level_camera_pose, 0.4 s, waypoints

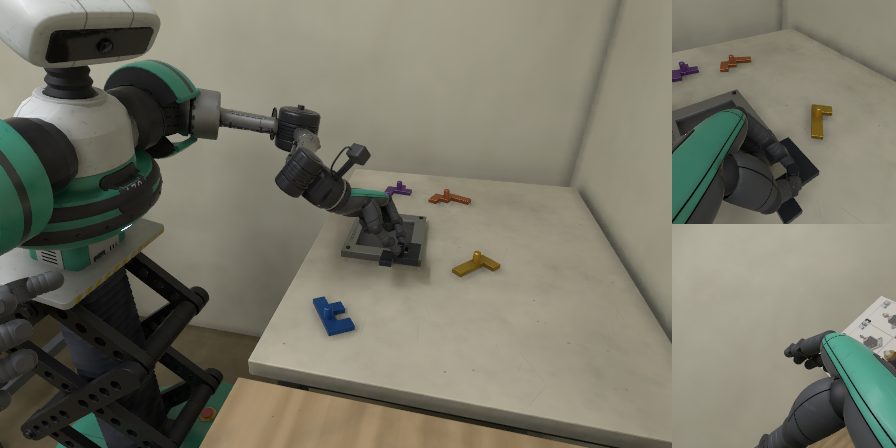R -208 180 230, 87 -16 47, 38 -40 -83, 96, tips 15 -12 123, 21 106 124, 4 106 125, -13 107 122, -28 104 102. L 110 392 653, 53 79 -32, -52 0 -85, 2, tips 16 -33 124, 17 -56 125, 6 -45 63, -10 -43 56, -21 -39 53. Base. Camera 475, 0 48 88, 100 0 0
R448545307587484547538460417096t500500500i500500500m500500500r500500500l500500500 L527598413553579468448500415002t500500500i500500500m500500500r500500500l500500500 B500500500

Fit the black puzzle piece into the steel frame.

R448545308587484548538460417096 L522601433553578468448501415000t502485495i502515494r500501500l500499500
